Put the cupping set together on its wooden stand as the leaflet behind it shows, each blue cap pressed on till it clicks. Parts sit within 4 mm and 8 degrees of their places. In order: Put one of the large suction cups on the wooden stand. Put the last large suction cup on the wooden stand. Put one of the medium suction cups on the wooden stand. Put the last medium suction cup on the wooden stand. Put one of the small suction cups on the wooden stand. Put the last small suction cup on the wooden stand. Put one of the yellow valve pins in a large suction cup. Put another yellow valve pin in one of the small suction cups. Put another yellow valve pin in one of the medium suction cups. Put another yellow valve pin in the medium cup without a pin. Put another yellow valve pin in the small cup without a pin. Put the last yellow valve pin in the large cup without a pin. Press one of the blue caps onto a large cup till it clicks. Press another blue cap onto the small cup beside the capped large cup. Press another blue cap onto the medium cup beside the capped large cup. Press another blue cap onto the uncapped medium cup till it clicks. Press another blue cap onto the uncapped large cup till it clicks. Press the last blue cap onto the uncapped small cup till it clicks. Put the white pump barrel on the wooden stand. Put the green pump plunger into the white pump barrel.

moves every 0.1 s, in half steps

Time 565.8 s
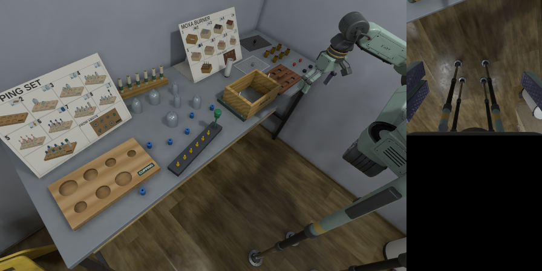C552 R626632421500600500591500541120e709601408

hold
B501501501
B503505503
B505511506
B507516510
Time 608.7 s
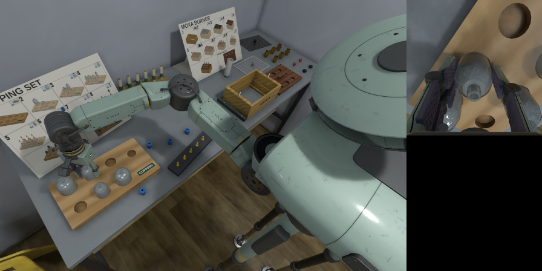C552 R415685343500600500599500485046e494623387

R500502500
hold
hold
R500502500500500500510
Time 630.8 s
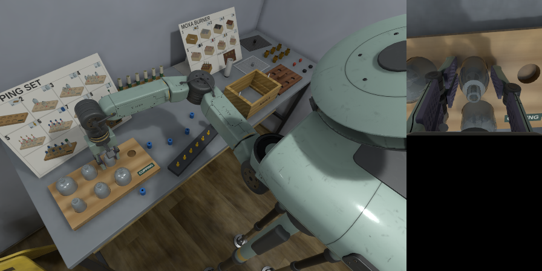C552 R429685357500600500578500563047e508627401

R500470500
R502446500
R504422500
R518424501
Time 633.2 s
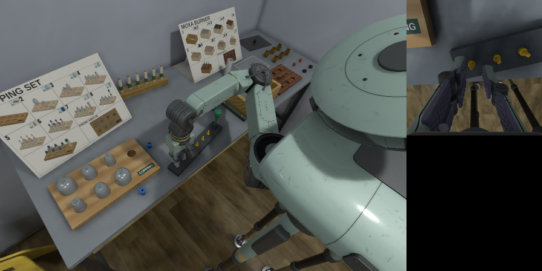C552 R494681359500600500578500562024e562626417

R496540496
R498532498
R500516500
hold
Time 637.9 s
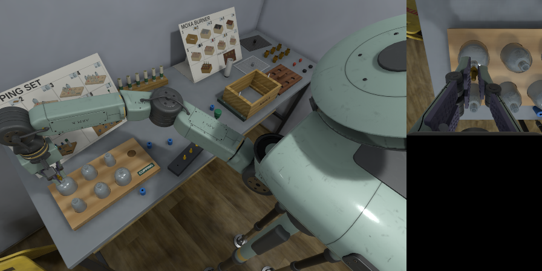C552 R400669330500600500573500568010e482621367

R500510498
R500510500
R500512500
R500508500
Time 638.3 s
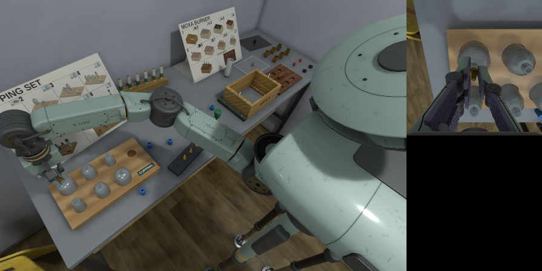C552 R400671330500600500573500568010e482622367

hold
hold
R500500500500500500509
hold
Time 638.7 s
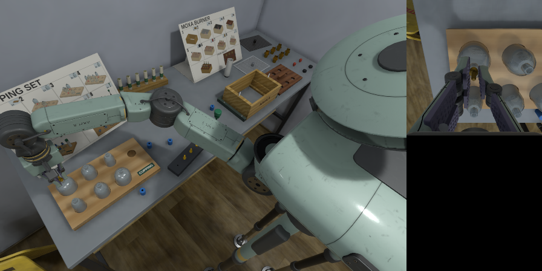C552 R400671330500600500573500568014e482622367

hold
hold
R502496500
R502480500
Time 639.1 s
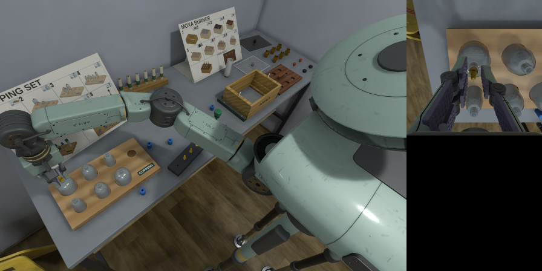C552 R400671330500600500573500568019e482622368

R502458500
R510440503
R527434508500500500504
R555450523
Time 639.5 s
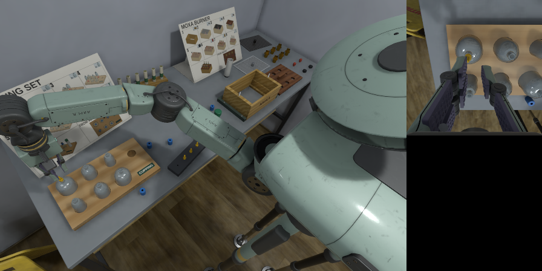C552 R404659331500600500573500568022e484617368

R582476531
R598500538
R604514538
R606520538
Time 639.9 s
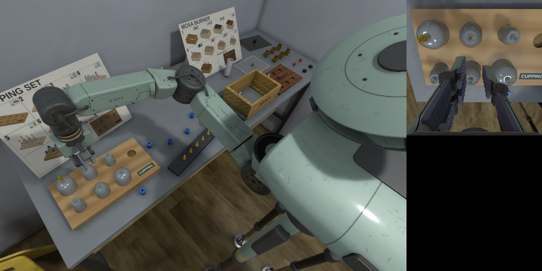C552 R425659339499600501573500568023e497614386

R604520538
R604520538
R604520538
R606520540
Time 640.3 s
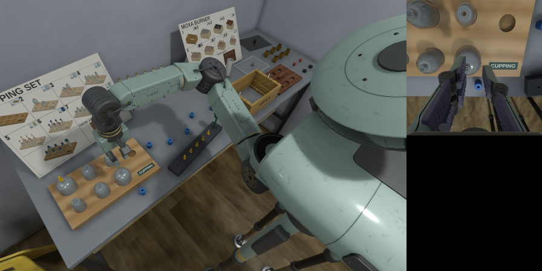C552 R448663347499600501573501568023e515615402

R602520538
R604520538
R606522538
R606520538
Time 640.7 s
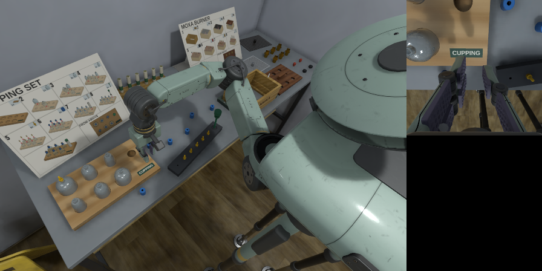C552 R470667355499600501573501568023e536618412

R604520538
R604520538
R600522538
R592532533
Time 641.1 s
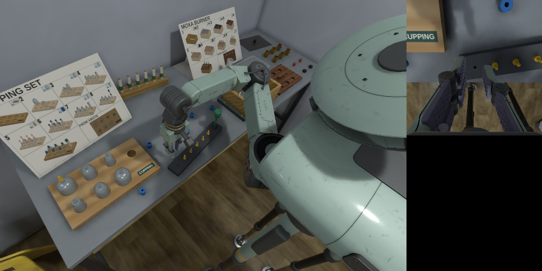C552 R491671363499600500573501568023e560624417

R574542526
R545542517
R519534509
R506520502
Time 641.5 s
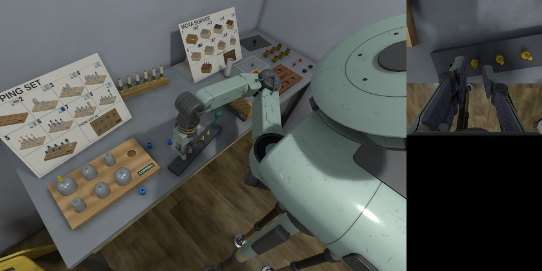C552 R500679366499600500573500568023e573631417

hold
hold
hold
R500520500
R500538502
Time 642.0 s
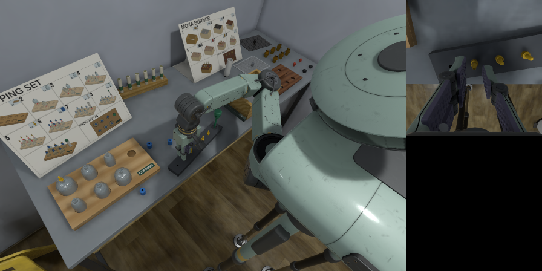C552 R500681366500600500573500568023e573632417

R500540502
R500530500
R502518500
hold
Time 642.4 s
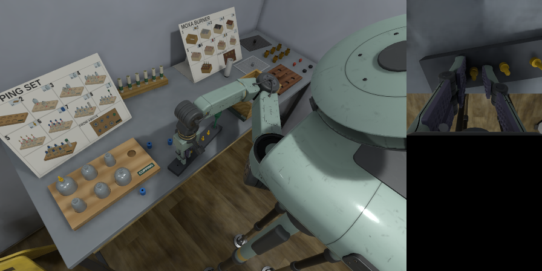C552 R500688366500600500573500568023e574636418

R500500500
hold
R500500500500500500486
hold
hold
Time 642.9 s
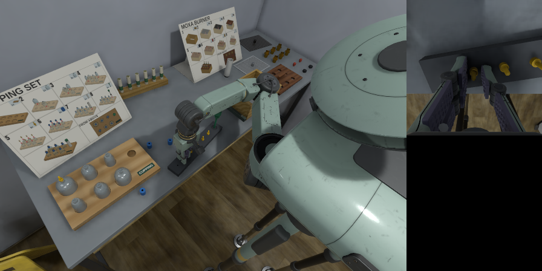C552 R500688366500600500573500568016e574636418

hold
hold
hold
R500498500
R500480500500500500497
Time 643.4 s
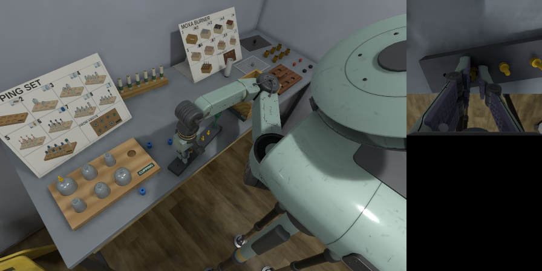C552 R500687366500600500573500568010e574636418

R496458498
R481438489
R460430474
R436442460
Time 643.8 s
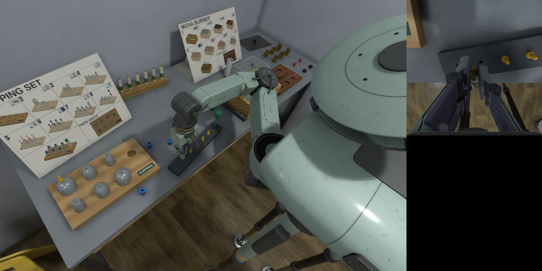C552 R496675364499600500573500568010e567628418

R419460449500498498500
R409474443
R404482439
R404484439
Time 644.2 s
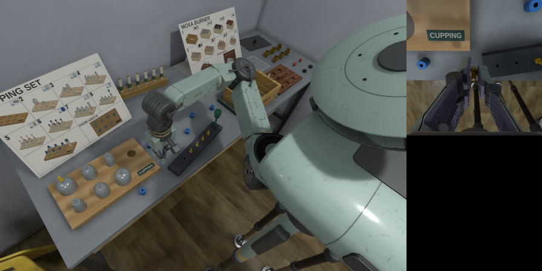C552 R477669352501600500573499569010e541619414

R406484441500498502500
R404486439
R402486440
R404486439498498502500
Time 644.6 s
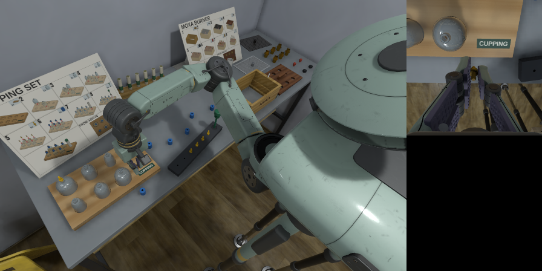C552 R457665339501600501572499569010e518615404

R404484441
R404484441500498504500
R402484440
R406486441
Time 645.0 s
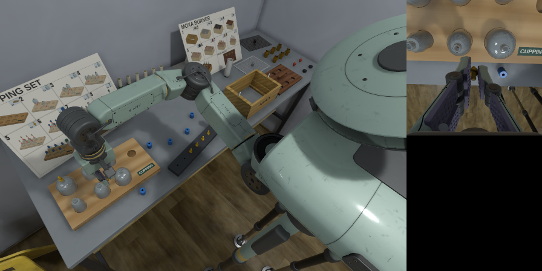C552 R439662328501600500571499570010e500613389

R409488443
R415500449500498502500
R425514456
R452528473
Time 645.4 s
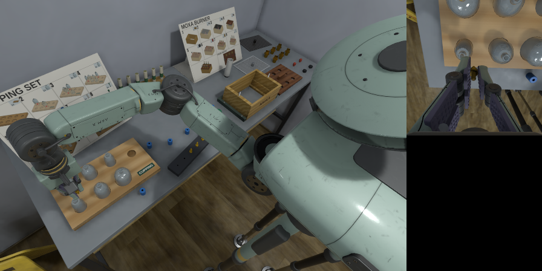C552 R419661315501600500571499571010e487615372

R477532489
R492526498
R498516500
R500508502
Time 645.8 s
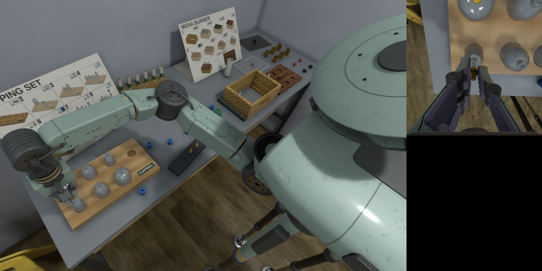C552 R416666313500600500570500571010e485617370

R500504502
hold
hold
R500502500
R500506500
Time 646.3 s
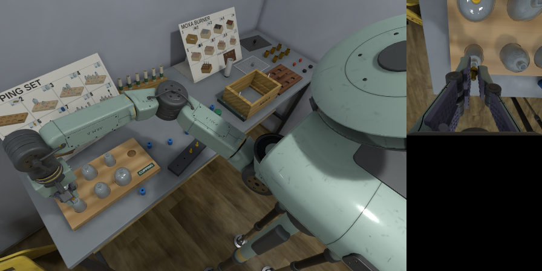C552 R416667313500600500570500571010e485617371

R500508502
R500510500
R500510500
R500510500
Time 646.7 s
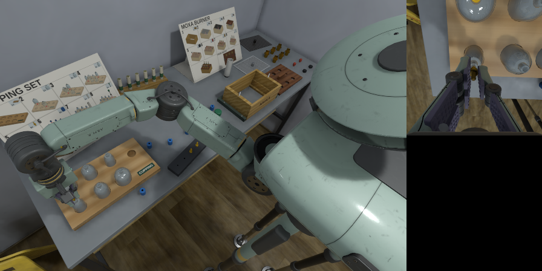C552 R416669314500600500571500571010e485618371

R500510500
R500512500
R500510500
R500506500
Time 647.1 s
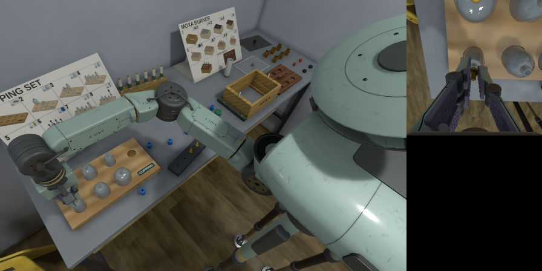C552 R416671314500600500570500571010e484619372

hold
hold
R500502500500500500509
hold
hold
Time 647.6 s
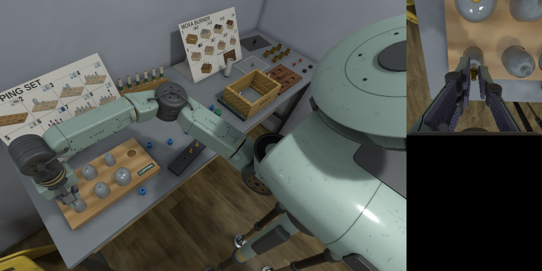C552 R416672314500600500570500571014e485620372

hold
hold
hold
R500488500
R500468500
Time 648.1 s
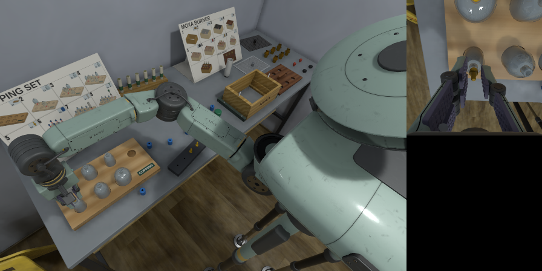C552 R416671314500600500571500571019e485619371

R506446504
R517432511
R538442526500500500504
R565464544
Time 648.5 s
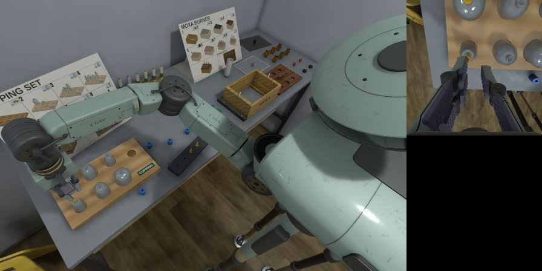C552 R420659316500600500570500571021e488613374

R583490557
R594508565
R594518563
R594522565
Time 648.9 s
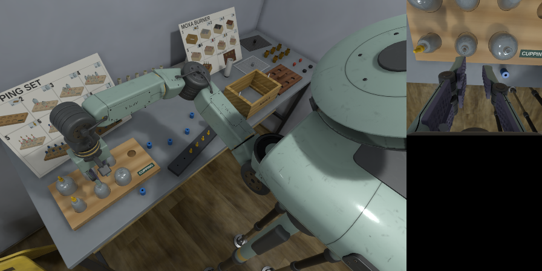C552 R439659329499600500570501571023e503612391

R594520565
R596520565e592508565
R596520565e598508558
R596520565e601516554
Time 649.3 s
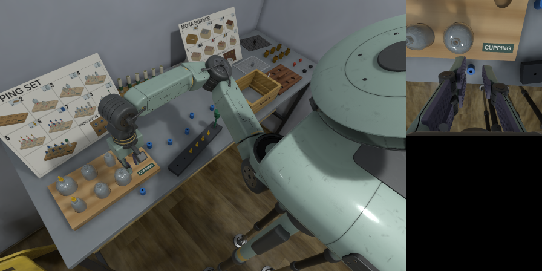C552 R458663342499600500570501571023e523614405

R596520565
R594520565
R596520565
R594520563
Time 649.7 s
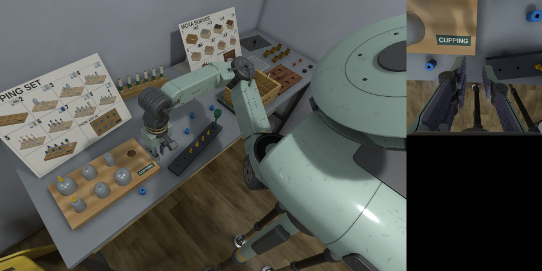C552 R479667356499600500570501571023e546620415

R596520565e625528515
R594520565e638508500
R588526561e636510490
R577538552e613530487
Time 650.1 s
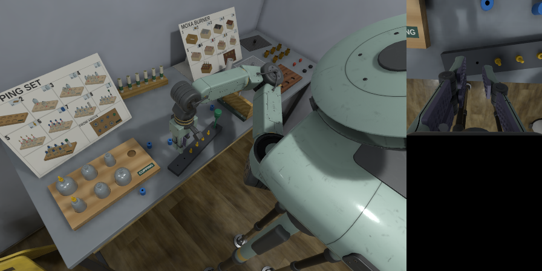C552 R498671369499600500570501571023e575624416

R554542537
R529540520
R512528507
R502514502
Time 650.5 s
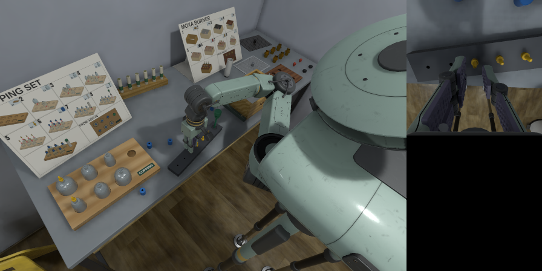C552 R506679375499600500570501571023e587631414

hold
hold
hold
R502518500
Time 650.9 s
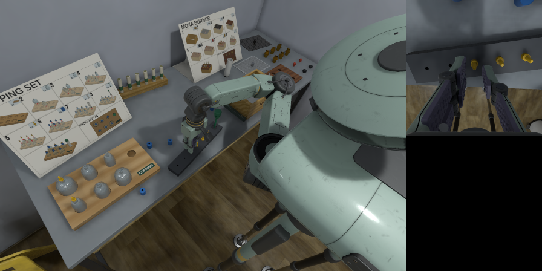C552 R506680375500600500570500571023e586631414

R502536502
R502540502
R500530500
R500518500
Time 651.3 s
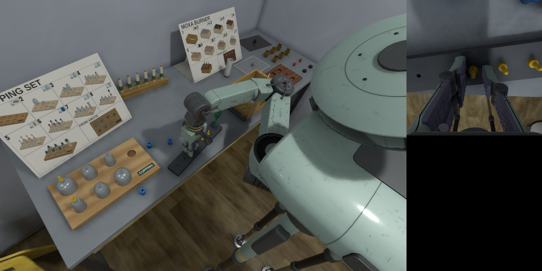C552 R506687375500600500570500571023e587635415

hold
hold
R500500500500500500490
R500500500500500500490
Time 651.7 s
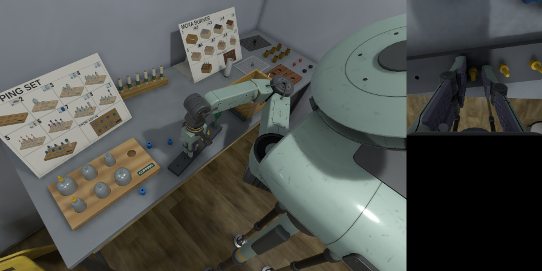C552 R506688375500600500570500571019e587635415

R500500500500500500487
hold
R500498500
R500480500
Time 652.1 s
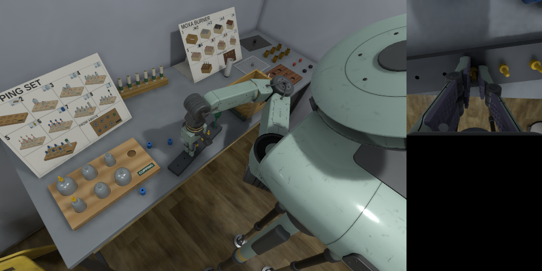C552 R506687375500600500570500571010e587635415

R496458498500500500497
R480438493
R459432486
R433442478
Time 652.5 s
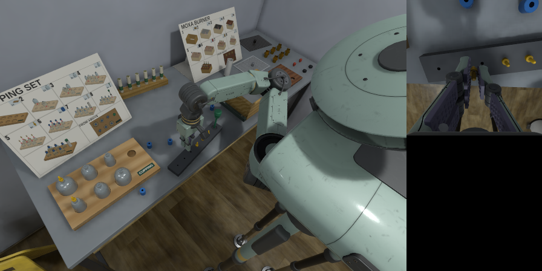C552 R500674373500600500570500571010e581628415

R410458469
R398472464
R396482464
R396484466
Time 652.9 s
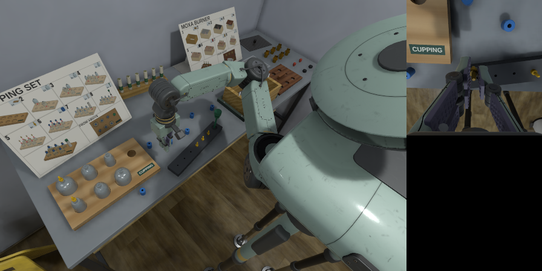C552 R479668366501600500570500571010e556620416

R394484466
R396486464
R394486464
R398486466
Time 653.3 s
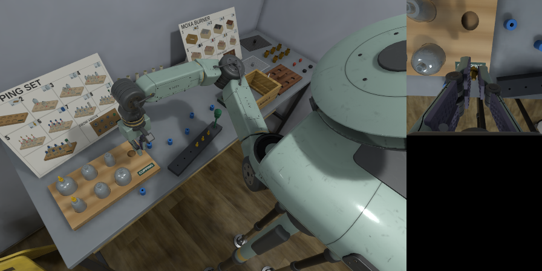C552 R457665358501600500570499571010e532615410

R398484466
R396484464
R394486466
R396486466
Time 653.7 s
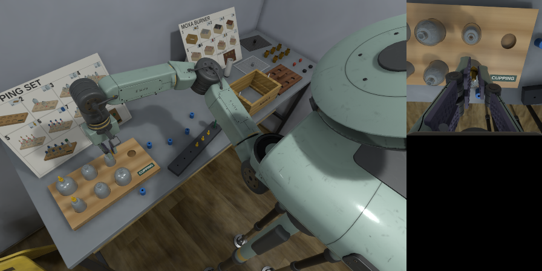C552 R434661350501600500570499571010e512614399

R400488468
R408502469
R422516474
R449528485
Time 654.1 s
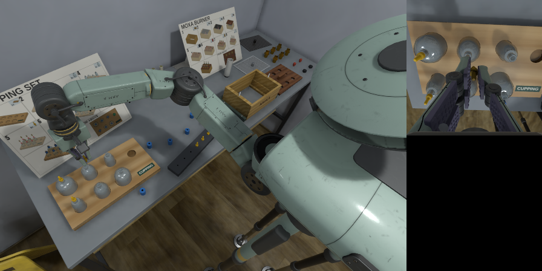C552 R416662344501600500570500571010e496615386

R478532497
R492526502
R498514502
R500508500
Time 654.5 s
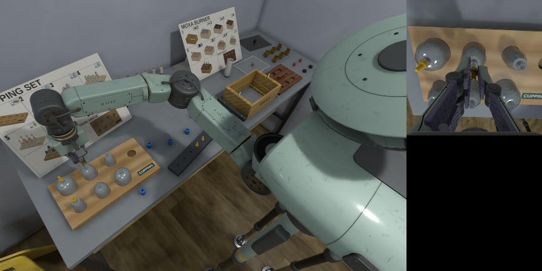C552 R415666344500600500570500571010e494618385

R500506500
hold
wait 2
R502502500
R502506498
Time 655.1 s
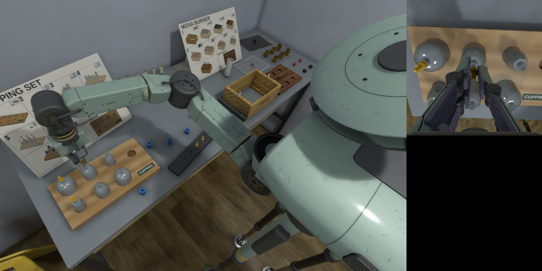C552 R415667344500600500570500571010e494618385

R502508498
R500510498
R500510500
R500510500
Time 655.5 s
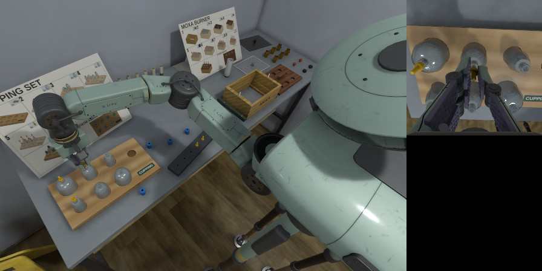C552 R415669343500600500570500571010e494619385

R500510500
R500512500
R500510500
hold
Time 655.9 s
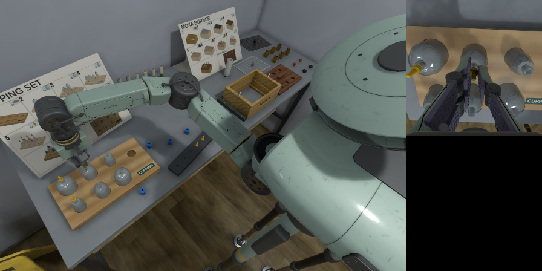C552 R415671343500600500570500571010e494620386

hold
R500500500500500500509
hold
hold
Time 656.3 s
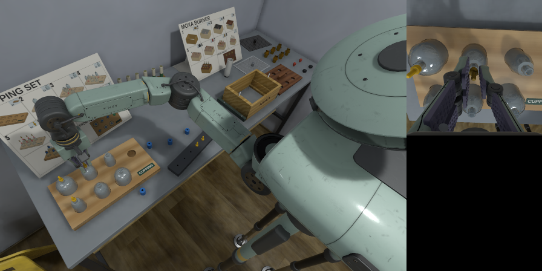C552 R415672343500600500570500571017e494620386

hold
R500496500
R500480500
R502460502
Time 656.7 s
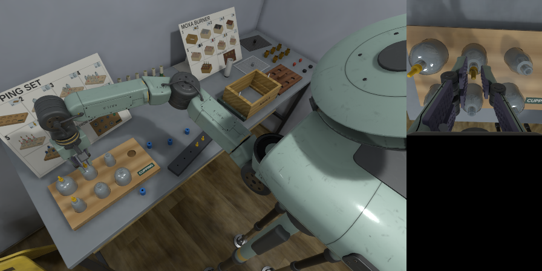C552 R415670343500600500570500571019e494619385

R512440505
R527434510500500500504
R553452523
R580476533
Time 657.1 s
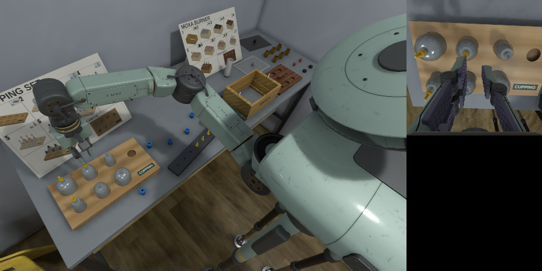C552 R421658346500600500570500571023e499613388

R599498540
R603512542e588494565
R601520542
R601520540
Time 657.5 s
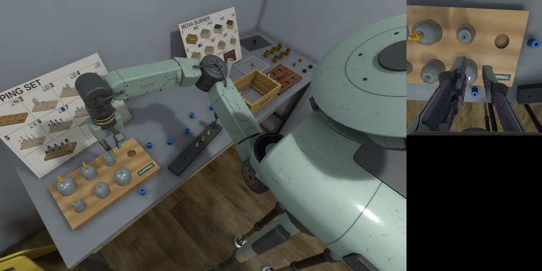C552 R442659355499600500570501571023e518612402

R605520542
R603520542
R601520542
R603520542
